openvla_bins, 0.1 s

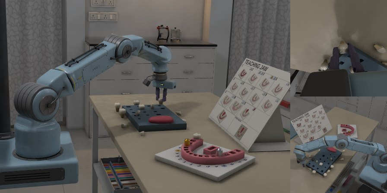R 64 6 1939, -3 97 23, 88 14 -46, 23. Base. Camera 494, 3 -97 -23

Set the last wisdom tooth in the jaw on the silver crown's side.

130 120 122 128 133 129 62 128 128 128
